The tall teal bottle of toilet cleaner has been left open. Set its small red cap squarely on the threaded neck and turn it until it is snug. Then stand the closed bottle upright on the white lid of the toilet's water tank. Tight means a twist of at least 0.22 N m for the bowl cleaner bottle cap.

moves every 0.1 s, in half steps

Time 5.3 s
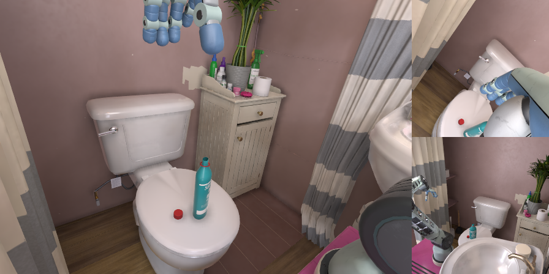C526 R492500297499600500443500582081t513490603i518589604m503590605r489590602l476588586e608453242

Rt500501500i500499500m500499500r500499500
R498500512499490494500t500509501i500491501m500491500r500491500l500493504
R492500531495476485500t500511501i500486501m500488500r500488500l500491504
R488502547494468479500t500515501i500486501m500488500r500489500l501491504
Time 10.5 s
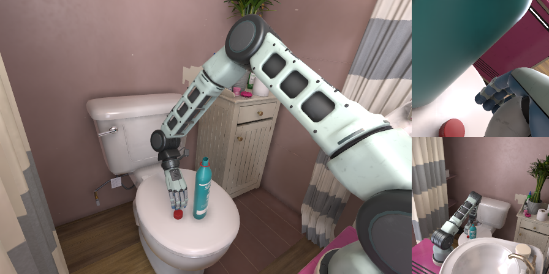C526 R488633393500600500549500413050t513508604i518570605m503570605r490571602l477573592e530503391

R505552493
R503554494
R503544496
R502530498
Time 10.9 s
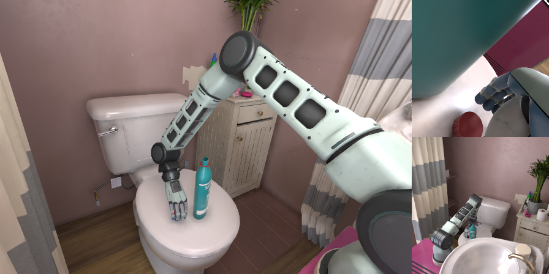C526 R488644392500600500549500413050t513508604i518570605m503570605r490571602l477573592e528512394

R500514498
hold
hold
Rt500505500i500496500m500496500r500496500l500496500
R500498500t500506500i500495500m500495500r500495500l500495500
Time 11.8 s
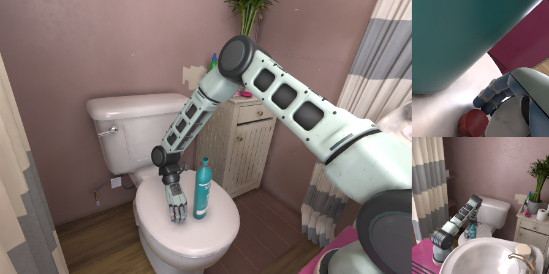C526 R488646392500600500549500413037t513514604i518564605m503564605r490565602l477566592e527513394

Rt500504500i500494500m500496500r500495500l500495500
Rt500504500i500494500m500496500r500495500l500495500
Rt500504500i500494500m500496500r500495500l500495500
Rt499500500i500498500m500501500r500494500l500494500
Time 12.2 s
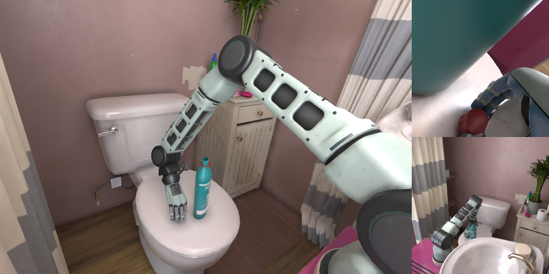C526 R488646392500600500549500413029t513517605i518558606m503559605r490558602l477559592e527513394

Rt500505499i500497499m500500499
Rt501510498i500495498m500499499
Rt502514497i500493498m500497499
Rt501512498
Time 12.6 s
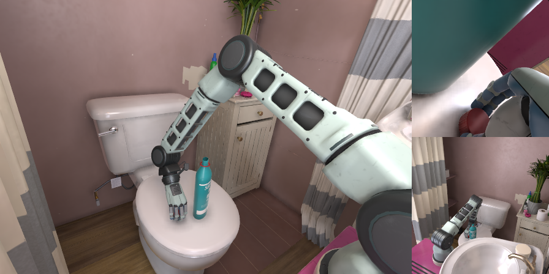C526 R488646392500600500549500413027t513519604i518558605m503560605r490553602l477555592e527513394

Rm500496500r500499500
Ri499492498
hold
R498494498m500496499
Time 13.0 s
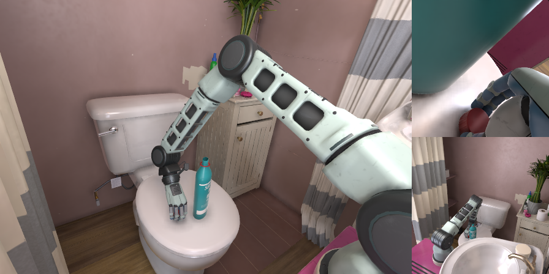C526 R488646392500600500549500413027t513519604i518558605m503560605r490552602l477555592e527513394

R491476496502496500500
R482452497506492503500
R476424496503486505500e499440471
R475406493501480506500e504432466
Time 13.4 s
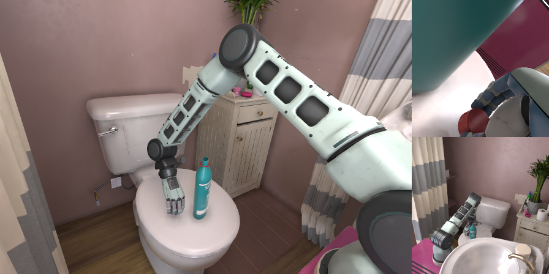C526 R485637392498600502554503416027t513519604i518558605m503559605r490552602l477555592e527505390

R475394493501478506500e510426465
R478392496503478507500e515426462
R482390497503478505500
R484390497503478505500
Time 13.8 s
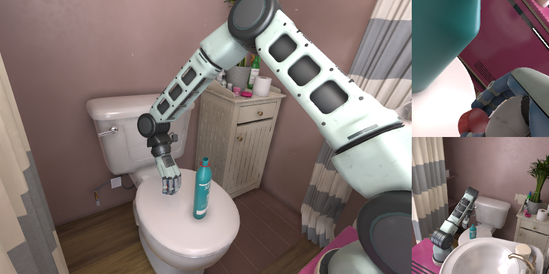C526 R480613391493600503568507427027t513519604i518558605m503559605r490552602l477555592e530489382

R488390498505480505500e537440474
R492388497508480503500e542440471
R504392499508480501500
R516392501508482499500
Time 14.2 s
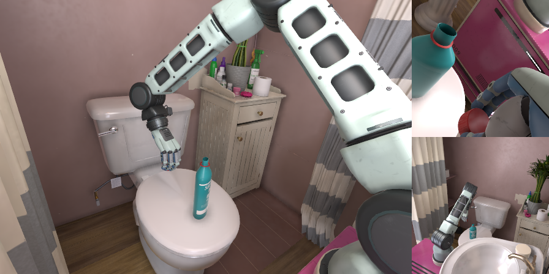C526 R478589390489599507578513439027t513519604i518558605m503559605r490552602l477555592e538475374

R544406506507486497500e557448474
R569426510503490492500e569460488
R589456514496494489500e575480511
R595482515490498486500e579506536
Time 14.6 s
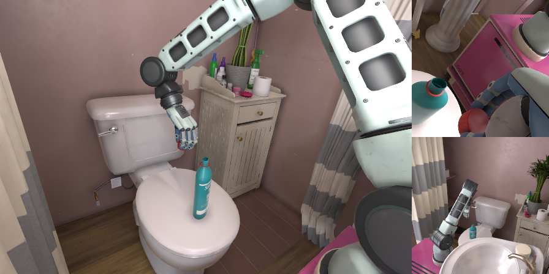C526 R492573392493599508583510446027t513519604i518558605m503559605r490552602l477555592e552465371

R585500515488500488500e576524552
R563506511489500492500e563530548
R533504506493500495500e535520531
R510500500
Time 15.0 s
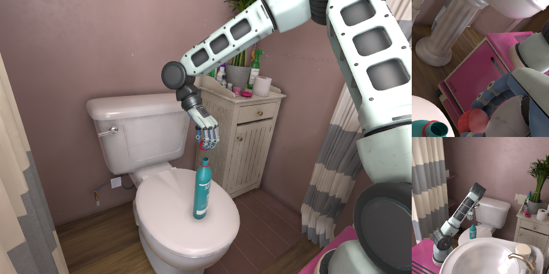C526 R506574395500600500584500445027t513519604i518558605m503559605r490552602l477555592e565470379

hold
hold
R505520507
R511540516
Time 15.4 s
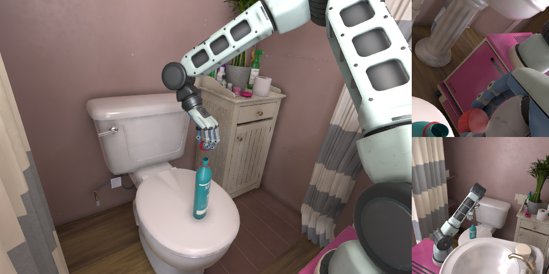C526 R507576396500600500584500445027t513519604i518558605m503559605r490552602l477555592e565471380

R511552516
R506550511
R503540505
R500526500
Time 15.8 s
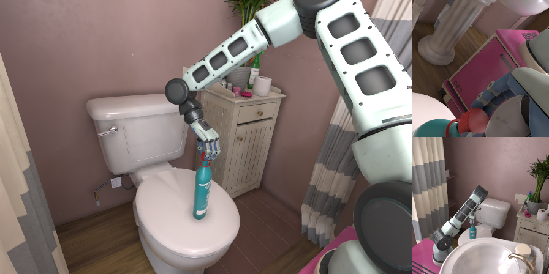C526 R508587399500600500584500445027t513519604i518558605m503559605r490552602l477555592e564477386

R500522498
R502522498
R500512498
R500504498
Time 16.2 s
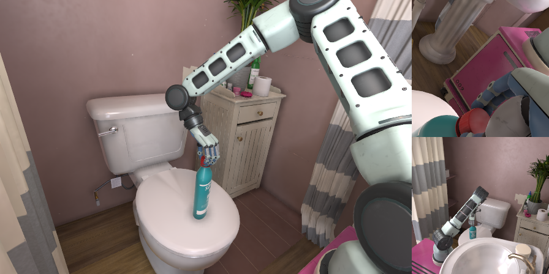C526 R509590399500600500584500445027t513519605i518557605m503559605r490552602l477555592e563479387

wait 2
Rt502515496m500496498
R500506500t503523493i499488497m501493498
R500512500t503526491i499486496m501493497
R500516498500506500500t503526491m501492498l500499500
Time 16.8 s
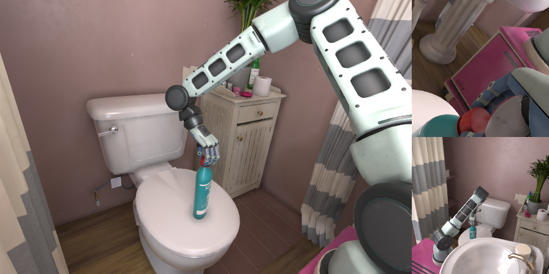C526 R508591399500600500583500445025t513520604i517557605m504559604r490552602l477555592e563480388

R501516496500530500500t502526491i500485496m500493499
R501514496500558500500
R503514496500580500500
R503514494500594500500
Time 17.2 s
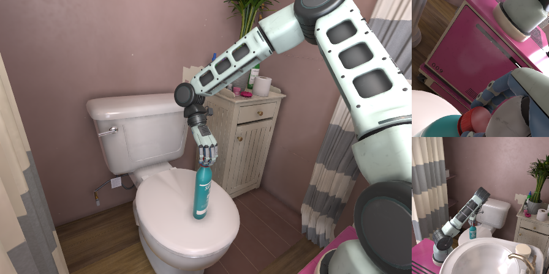C526 R509591399500600500556500417025t512520604i518557605m503560605r490552602l477554592e567480389

R501514494500598500500
R501514494500600500500
R501514494500600500500
R501514496500602500500
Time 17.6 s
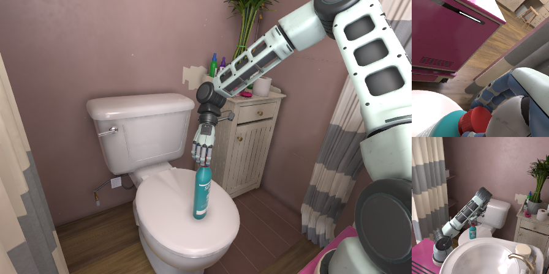C526 R508591398500600500477500403025t511520604i518557605m503560605r490552602l477554592e578477387

R499514496500600500500
R499514494502600500500
R499514496502598500500
R501514496500598500500
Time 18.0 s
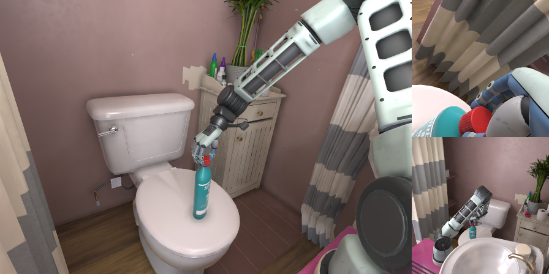C526 R508592398500600500418500443025t511520604i518557605m503560605r490552602l477554592e588469380

R501514496500588500500
R500512498500574500500t503519495i499489497m500494499
R500504498500542500500t501507499i500496500m500498500
R502498498500516500500t500499500i500501500m500501500r500501500l500501500
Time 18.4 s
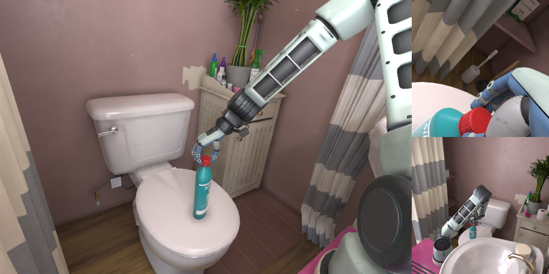C526 R508591398500600500401500483027t511519604i519557606m503560605r490552602l477554592e593465375

R500498498t500498500i500502500m500502500r500502500l500503500
Rt500497500i500503500m500503500r500504500l500504500
Rt501496500i500504500m500504500r500505500l500505500
Rt501494500i500506500m500505500r500510500l500511500
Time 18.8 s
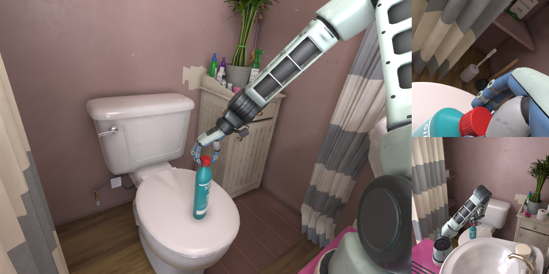C526 R508591398500600499401500484035t511516604i519561605m503564605r490557602l476559592e594465375

Rt501496500i499505500m500502500r500510500l500510500
Rt501498500
hold
R500496500500494500500t501497501i500504500m500503500r500504500l500504500
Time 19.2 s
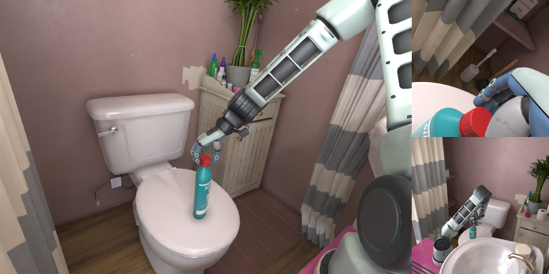C526 R508591398500600499401500483040t512513604i518565605m503566605r490566602l476568592e594465375

R500494500500472500500t501495501i500505500m500505500r500505500l500505500
R502492500500446500500e476506510
R502492500500422500500
R500494500500410500500
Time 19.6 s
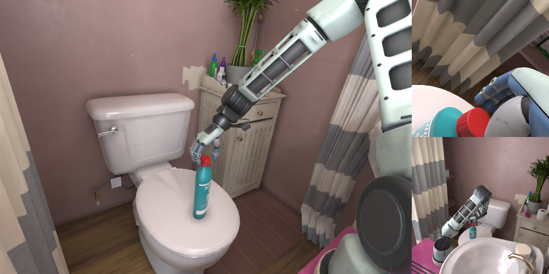C526 R508590398500600500419500442050t513508605i518570605m503571605r490571602l476572592e590467377

R500498500500404500500
R500498500500404500500
R500498500500406500500
R500498500500404500500
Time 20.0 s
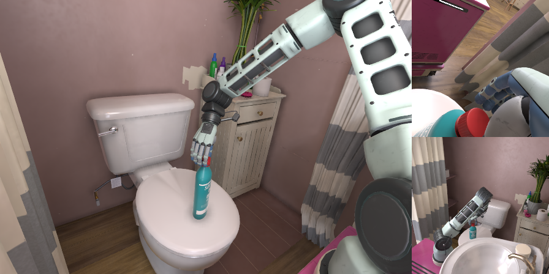C526 R508590398500600500478500402050t513508605i518570605m503571605r490571602l476572592e582475385

R500498500500404500500
R500498500500406500500e443520512
R498498500500404498500e442514506
R498498498500406498500
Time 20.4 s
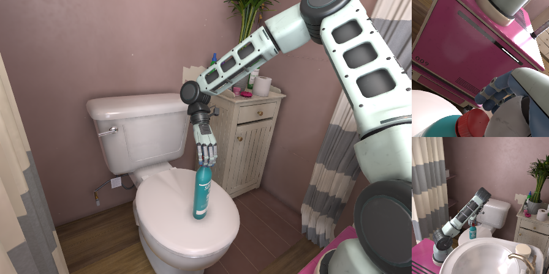C526 R508590399500600500547500412050t513508605i518570605m503571605r490571602l476572592e571480389

R498498498500416500500
R498496498500432500500
R498496498500460500500
hold
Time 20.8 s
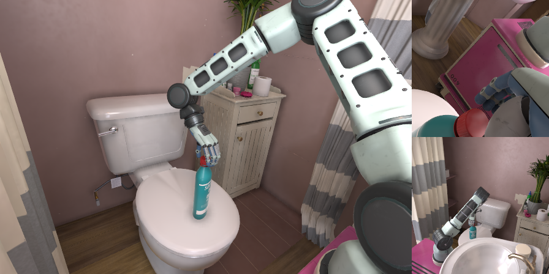C526 R508590399500600500579500438050t513508605i518570605m503571605r490571602l476572592e565480388

hold
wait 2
Rt500504500i500496500m500495500r500496500l501496500
R498498498i500495500r500495500l501495500
Rm500495500r500495500
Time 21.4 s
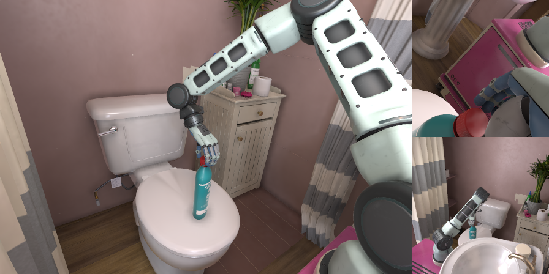C526 R508590398500600500578500438043t513511605i518566606m503567605r490567602l477568592e565480388

Rt500504500i500495500m500495500r500495500l500496500
Rt500504500i500495500m500495500r500495500l500496500
Rt500504500i500495500m500495500r500495500l500496500
Rt500505500i500494500m500495500r500494500l500496500
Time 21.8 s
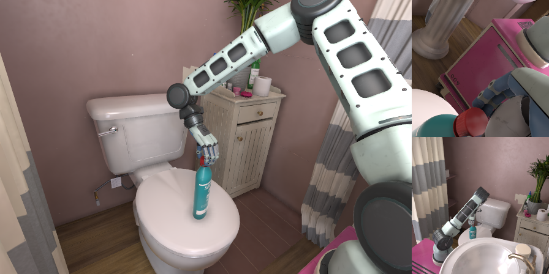C526 R508590399500600500578500438033t513515605i518561606m503561605r490561602l477564592e565480388

Rt500505500i500494500m500495500r500494500l500496500
Rt500506500i500494500m500495500r500494500l500496500
Rt500502500i500498500m500499500r500494500l500495500
Rt500512497i500494498m500498499l500493500
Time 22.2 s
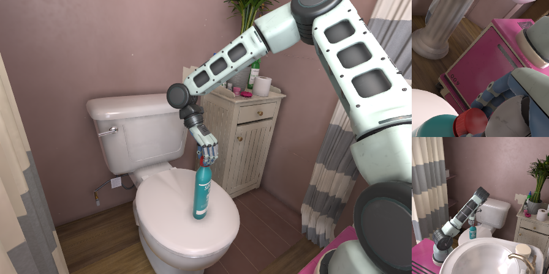C526 R508590398500600500578500438029t513517605i518558606m503558606r490554603l477558592e565480388

Rt501522494i499489497m500495498
Rt502529490i499485495m500493497
Rt502527491i499484495m501492497
R500508498t503527491i499482495m501490497r500499500l500498500
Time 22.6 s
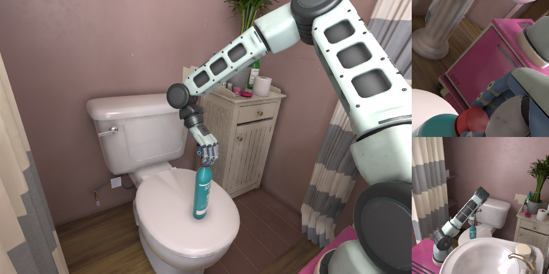C526 R508590399500600500578500438026t513520604i518558606m503558605r490552602l477554592e565480388

R500516498500504500500
R502514500500530500500l500499500
R502514498500558500500
R502514498500582498500
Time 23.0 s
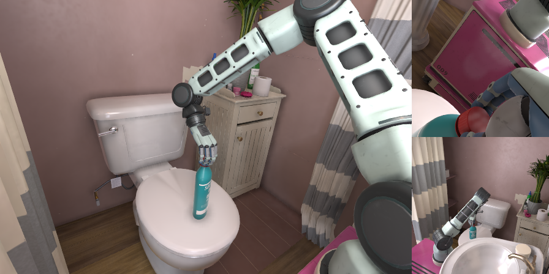C526 R508591399500600500556500417026t512519605i517557606m503558605r490551602l477552592e567481389

R503514496500598498500
R503514496502602500500
R503512496502604500500
R503514496500604500500
